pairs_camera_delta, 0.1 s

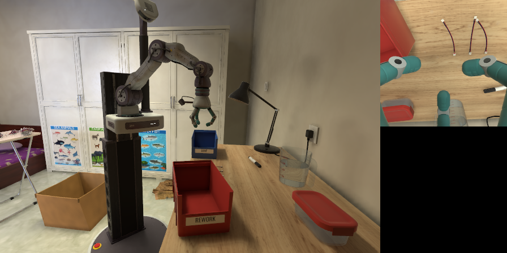R 45 -3 789, -3 98 19, 65 -12 75, 46, tips 0 -33 115, 24 14 111, -24 14 111. Camera 383, 1 -98 -18

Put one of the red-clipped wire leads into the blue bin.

position x=+57 y=+36 z=+14 rotation rx=-0.6 ry=-2.6 rz=-1.2 grip=-9 thumb thumb_x=+0 thumb_y=+6 thumb_z=-2 index index_x=-3 index_y=-1 index_z=+0 middle middle_x=+3 middle_y=-1 middle_z=+0
